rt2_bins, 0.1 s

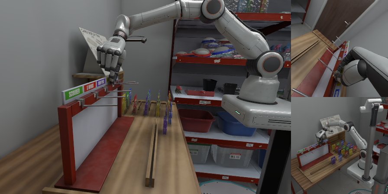R 755 125 260, 14 6 -99, 2 100 6, 0, tips 21 51 177, 23 81 178, 9 63 89, -14 60 80, -31 59 73. Base. Camera 540 823 356, 9 -97 -24, -99 -10 4

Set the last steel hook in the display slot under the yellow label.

0 128 128 126 128 128 128 255 128 128 128 128 128 128 128 128 128 128 128 128 128 128 128 128 128 128
